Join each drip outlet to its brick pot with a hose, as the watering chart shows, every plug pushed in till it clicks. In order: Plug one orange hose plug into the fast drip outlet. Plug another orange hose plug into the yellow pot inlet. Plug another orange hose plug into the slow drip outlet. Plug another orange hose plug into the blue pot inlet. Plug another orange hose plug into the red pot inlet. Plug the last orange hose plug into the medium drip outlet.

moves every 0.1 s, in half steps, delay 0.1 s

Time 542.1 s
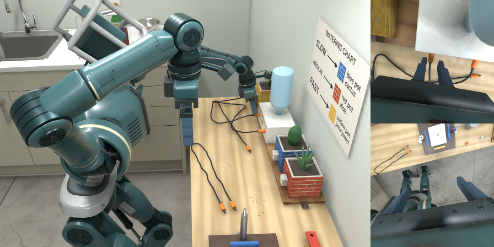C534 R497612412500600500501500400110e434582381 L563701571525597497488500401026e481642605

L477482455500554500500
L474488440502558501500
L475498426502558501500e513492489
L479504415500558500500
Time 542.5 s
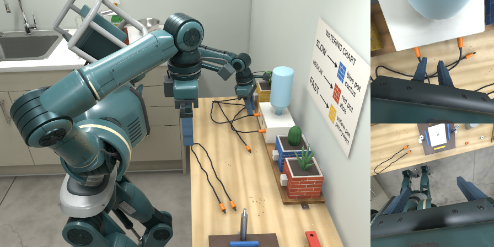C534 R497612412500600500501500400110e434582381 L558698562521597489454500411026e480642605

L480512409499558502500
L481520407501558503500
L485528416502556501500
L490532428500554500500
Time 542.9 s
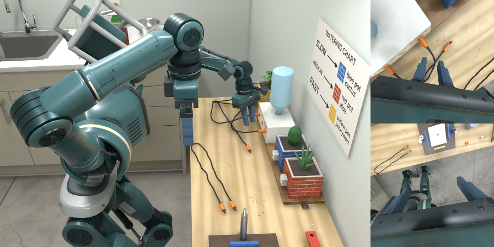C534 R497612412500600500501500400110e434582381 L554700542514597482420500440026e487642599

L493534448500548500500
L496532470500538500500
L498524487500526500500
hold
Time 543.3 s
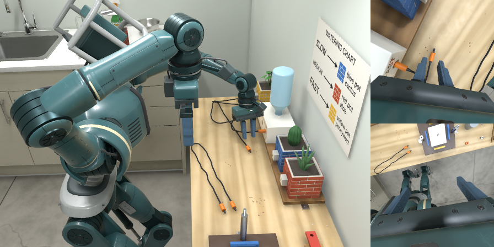C534 R497612412500600500501500400110e434582381 L552708530506597478403500474026e493647593

hold
hold
hold
L500518500500498500500e500498500
L501536498
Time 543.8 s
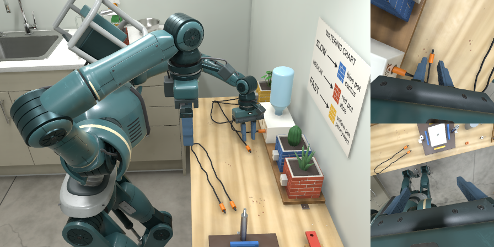C534 R497612412500600500501500400110e434582381 L552708530505597478403500477026e493647593

L502544497
L501542498
L500536500
L500526500500498500475
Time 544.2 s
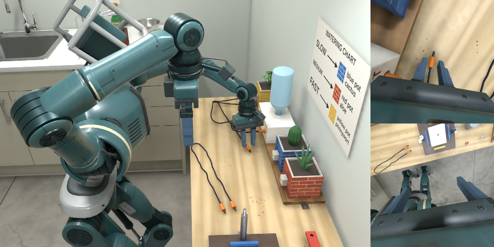C534 R497612412500600500501500400110e434582381 L552718530505597478403500476026e494651591

L500514500
hold
hold
L500500500
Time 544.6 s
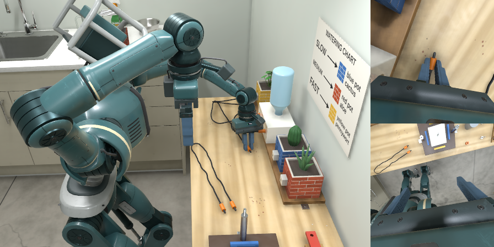C534 R497612412500600500501500400110e434582381 L552720530506597478403500475013e494651591

L501486498
L502468497500496500500
L502460492498482499500
L502462488500466500500
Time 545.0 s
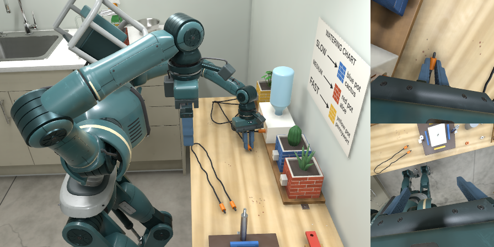C534 R497612412500600500501500400110e434582381 L552717529506597478403500474013e494650591

L504464477499454502500
L505464466499446502500e512474486
L507470456500444500500
L506478448500442500500
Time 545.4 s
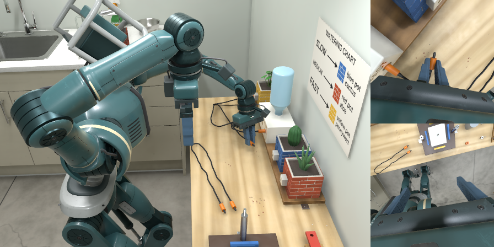C534 R497612412500600500501500400110e434582381 L554708523513597482420500440013e496645589

L507486442500440500500
L509492439500438500500
L509500439499438502500
L509504443499440502500e530494439
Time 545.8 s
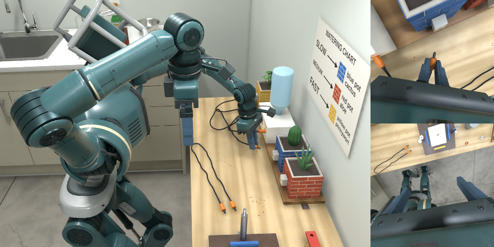C534 R497612412500600500501500400110e434582381 L555706512519597488448500414013e501643581

L513506452500444500500
L515508465500448500500
L514510478498460499500
L516508488498472499500
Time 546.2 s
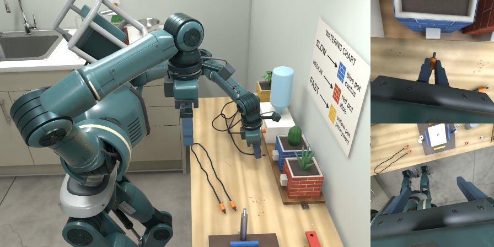C534 R497612412500600500501500400110e434582381 L558707501522598498492500400013e508644567

L509504496500484500500
hold
L500500500
hold
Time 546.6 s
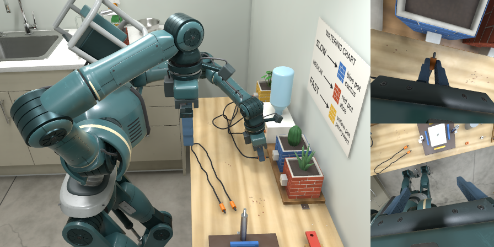C534 R497612412500600500501500400110e434582381 L559708501523597500502500400013e508644565

hold
L507500508
L513500519
L515500515501500498500
L516500504
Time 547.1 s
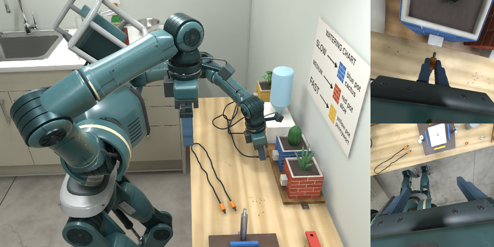C534 R497612412500600500501500400110e434582381 L561708503523597500502500400013e508644566

L516500500
L516500500
L518500501
L521500500
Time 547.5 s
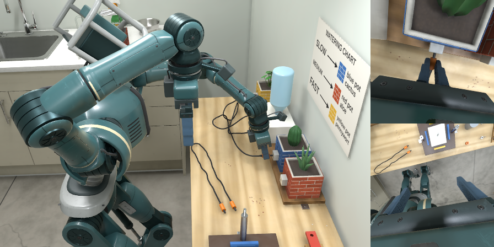C534 R497612412500600500501500400110e434582381 L564708503523597501502500400013e508645565

L527500501
L531500501499500497500
L534500501
L538502501
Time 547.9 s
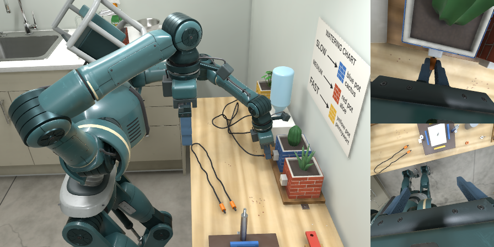C534 R496612412500600500501500400110e434582381 L566708503520598501501501400013e509645562

L538502501
L530502501
L522502501e501490503
L511502501e496490511
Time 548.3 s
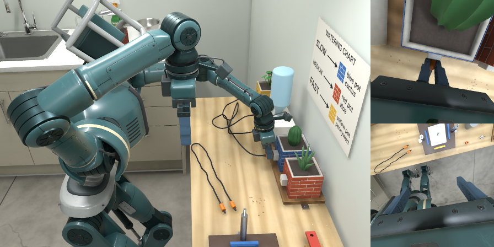C534 R496612412500600500501500400110e434582381 L567708503520598501501501400013e509646561

L503500499
L496500500
hold
hold
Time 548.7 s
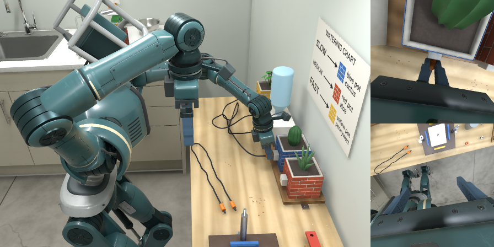C534 R497612412500600500501500400110e434582381 L567708503524597500501500400013e509644563

hold
L500500500
hold
hold
hold
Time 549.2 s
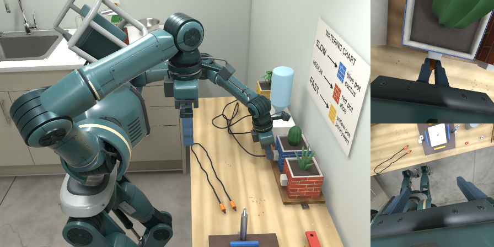C534 R497612412500600500501500400110e434582381 L567708503524597500501500400013e509644563

L497500501500500500513
hold
hold
hold
L497492498
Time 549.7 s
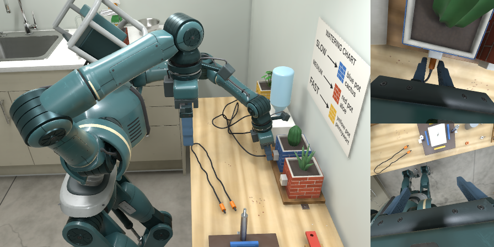C534 R497612412500600500501500400110e434582381 L567708503524597500501500400026e509644563

L482474495
L465462485
L448466466
L441478453500504500500
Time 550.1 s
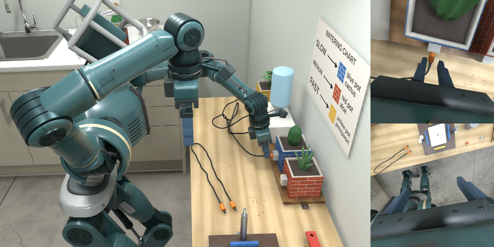C534 R497612412500600500501500400110e434582381 L563703502524597500501500400026e508642565

L447488452500514500500
L453496453499526502500
L452502446499540502500e504496484
Re500500500 L447504436499550502500e507496476
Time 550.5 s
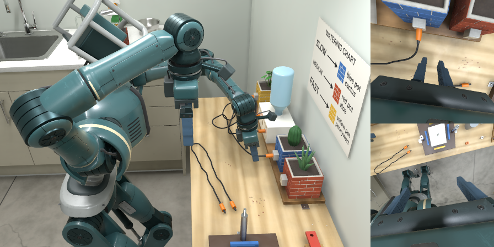C534 R497612412500600500501500400110e434581380 L550700490523597497487500401026e509640562

L440506427500556500500
L434510422500558500500
L433510419500558500500
L435514420500558500500
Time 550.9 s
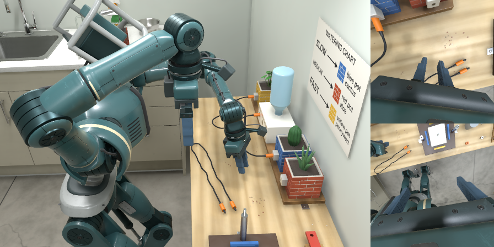C534 R497612412500600500501500400110e434582381 L537702474520597488448500415026e511641554

L440516423500560500500
L445518430500558500500e503510449
L455518441499556502500
L467516456500552500500
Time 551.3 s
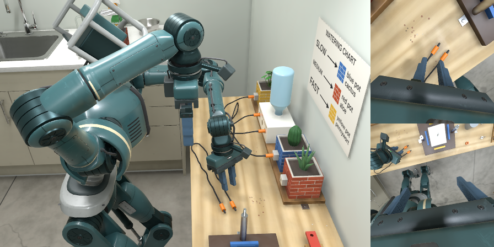C534 R497612412500600500501500400110e434582381 L524706458513597481416500445026e511644543

L480514475500544500500
L488510489500532500500
L496504495500516500500
hold
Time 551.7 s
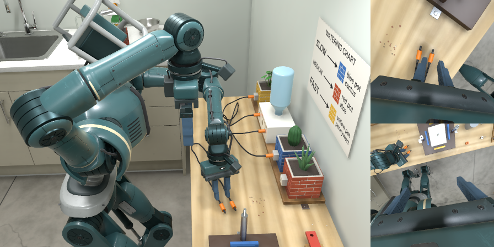C534 R497612412500600500501500400110e434582381 L520708453506597479404500472026e511647540

L502500501
hold
hold
hold
L502500501
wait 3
L503512499500502500500
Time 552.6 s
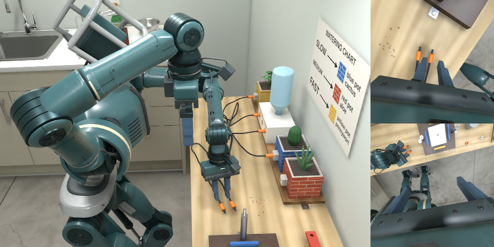C534 R497612412500600500501500400110e434582381 L520708453506597479404500472026e511647540

L503526499
L503536499
L501538498499500502500
L500534500
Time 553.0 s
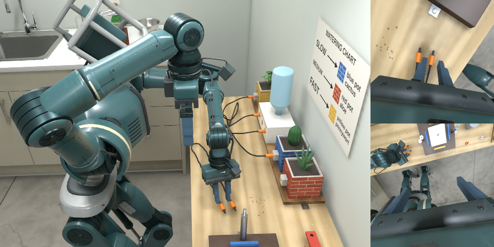C534 R497612412500600500501500400110e434582381 L521714453506597478404500473026e511651540

L500530500
L500522500e499504497
L498518499500500500475
hold
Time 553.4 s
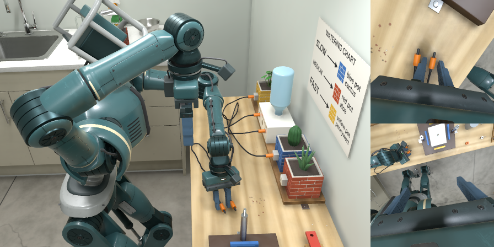C534 R497612412500600500501500400110e434582381 L521720453506597478404499473026e511653539

L500504500
hold
L500500500
L502486501
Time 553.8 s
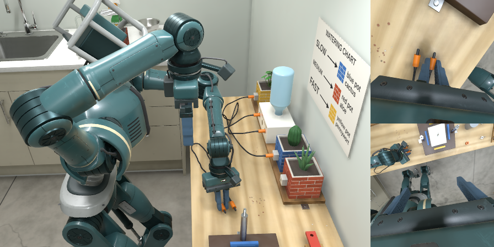C534 R497612412500600500501500400110e434582381 L521720453506597478404500473012e511653539

L503470502500496500500
L510460503500482500500
L519462506500468500500
L530464512500456500500
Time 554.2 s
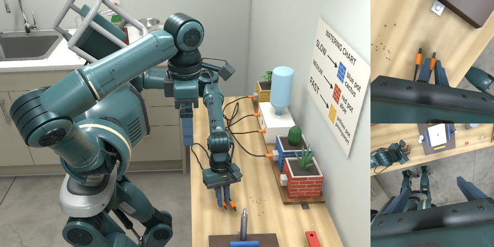C534 R497612412500600500501500400110e434582381 L522714454508597479407499464012e511649540

L541466516500448500500
L555472521500442500500e502474501
L561478525502442501500e501478498
L569486527502442501500
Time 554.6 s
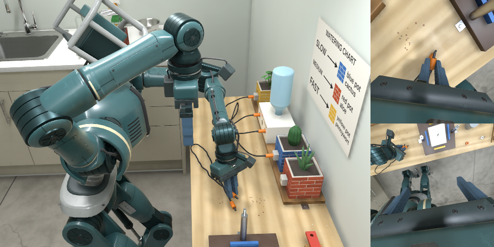C534 R497612412500600500501500400110e434582381 L530708457514597482424499435012e511645541

L575494530500440500500
L575500530501440498500
L571504528501442498500
L565508523500446500500
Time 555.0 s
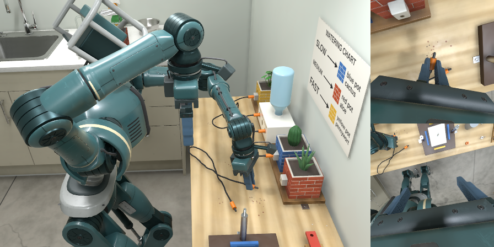C534 R497612412500600500501500400110e434582381 L548706464521598492465500406012e511645539

L556510518500452500500
L541510514500464500500
L528508507501474498500e497500480
L514504503501486498500e499496486
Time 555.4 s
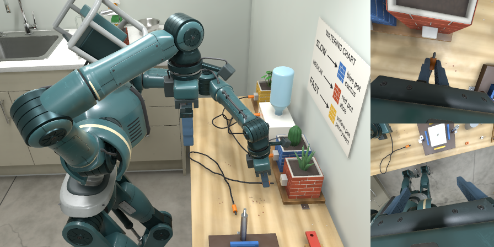C534 R497612412500600500501500400110e434582381 L559708468522598499497500400012e511646534

L504500500
hold
hold
hold
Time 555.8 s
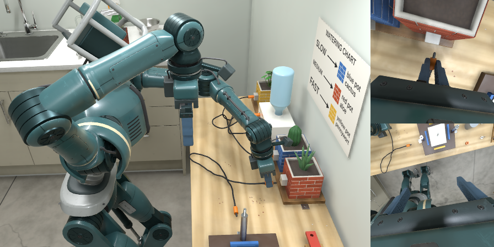C534 R497612412500600500501500400110e434581380 L560708468523597500501500400012e511646533

hold
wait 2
L508500511
L514502519499500497500
L518502517
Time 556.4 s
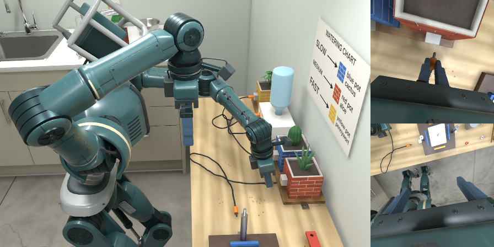C534 R497612412500600500501500400110e434581380 L560708469523597500501500400012e511646534

L517500507
L518500501
L517500498
L519500499
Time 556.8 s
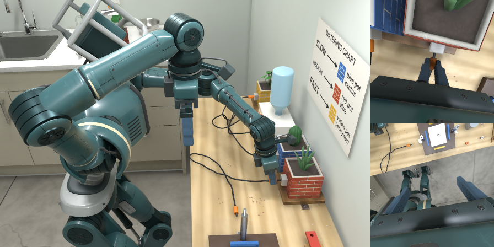C534 R497612412500600500501500400110e434581380 L564708471523597500501500400012e511646534

L525504500
L530504501
L533504502
L538506501
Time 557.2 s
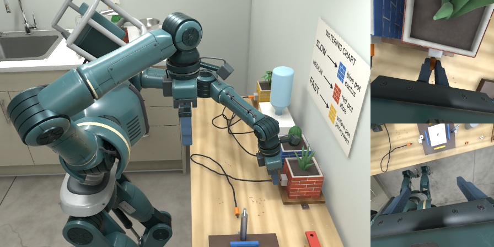C534 R496612412500600500501500400110e433581380 L566708471521598500501500400012e510647530

L542506503
L536506502499500493500
hold
L527504501
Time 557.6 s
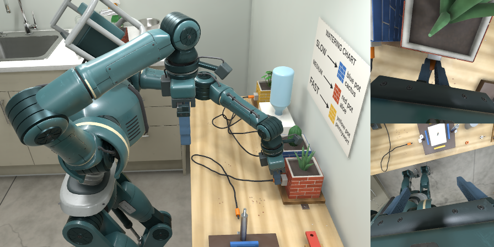C534 R495612413500600500501500400110e433581380 L567708471519598501501501400012e510647528

L517504503
L508504502
L502504501
L500504500
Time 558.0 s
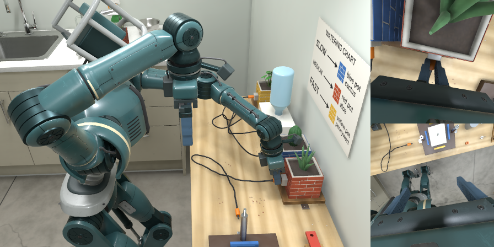C534 R497612412500600500501500400110e434581380 L567708471522598500501500400012e510647532

hold
hold
L500504500501500498514
hold
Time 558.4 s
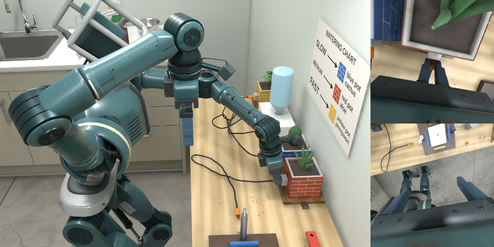C534 R497612412500600500501500400110e434581380 L567708471523597500501500400012e511647532

hold
hold
L497496501
L489478499
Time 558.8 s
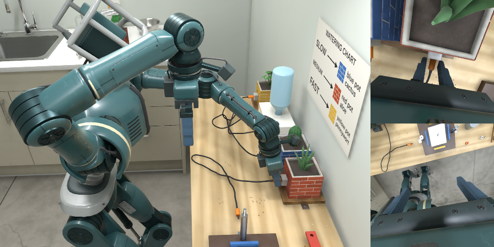C534 R497612412500600500501500400110e434581380 L567709471524597500501500400026e510647532

L480462495500502500500e502472517
L473466492500510500500
L470478488499522502500
L469488482499538502500
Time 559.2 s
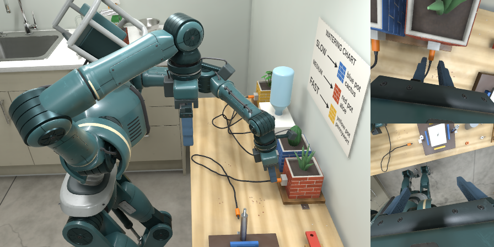C534 R497612412500600500501500400110e434581380 L562702469524597499495500400026e511643535

L467492481500548500500
L460498473500556500500
L456500468500560500500
L452504466500560500500e501502503
